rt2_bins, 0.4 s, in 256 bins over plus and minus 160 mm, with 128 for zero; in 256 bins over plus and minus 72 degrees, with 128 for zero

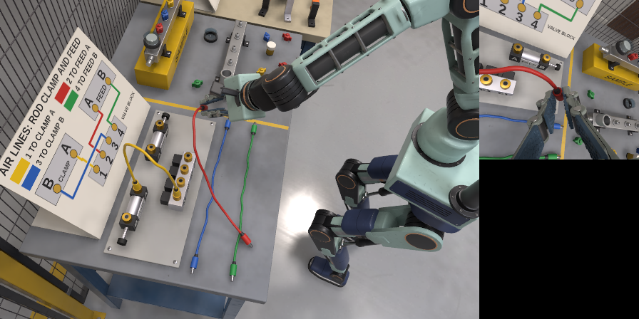R 584 304 178, 64 -8 -76, 58 -60 55, 15. Camera 276 804 936, 19 -47 -86, -85 -52 10

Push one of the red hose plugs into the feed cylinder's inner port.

0 178 195 118 176 132 109 242
